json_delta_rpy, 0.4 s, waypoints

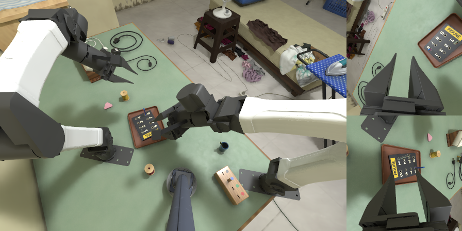R 139 112 131, 15 71 -68, 58 50 65, 42. L 263 216 219, 35 -53 -77, -78 29 -55, 30. Camera -85 11 595, 51 10 -85, 19 -98 0

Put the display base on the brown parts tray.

{"right": {"position": {"x": -0.8, "y": -4.2, "z": -5.3}, "rotation": {"roll": -1.5, "pitch": 0.4, "yaw": -0.2}}, "left": {"position": {"x": -0.1, "y": -0.2, "z": -0.3}, "rotation": {"roll": 0.0, "pitch": 0.0, "yaw": -0.1}}}
